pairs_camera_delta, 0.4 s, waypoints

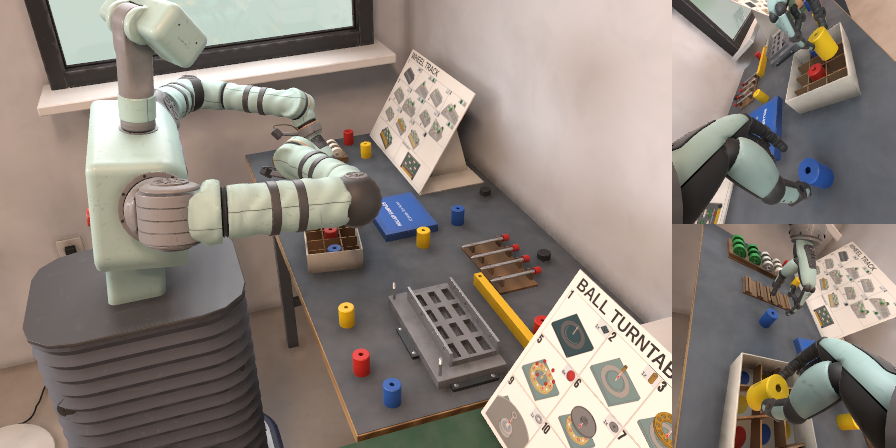R -52 -31 1510, -3 86 52, 49 -44 75, 16, tips 13 19 104, 12 58 105, 5 37 53. L -30 -117 1686, 6 85 53, -71 -34 62, 28, tips 12 -11 105, 12 -68 105, 5 -36 62. Base. Camera 1648, -6 -85 -53

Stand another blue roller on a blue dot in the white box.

R: position x=-1 y=+0 z=+1 rotation rx=+0.2 ry=+0.0 rz=+0.2 grip=-15 thumb thumb_x=+1 thumb_y=+12 thumb_z=-3 index index_x=+2 index_y=-11 index_z=-3 middle middle_x=+0 middle_y=+0 middle_z=+0 | L: position x=+0 y=+3 z=+2 grip=+1 thumb thumb_x=+0 thumb_y=+0 thumb_z=+0 index index_x=+0 index_y=+0 index_z=+0 middle middle_x=+0 middle_y=-1 middle_z=-1 | base forward=+0 left=+0 turn_left=+0.1
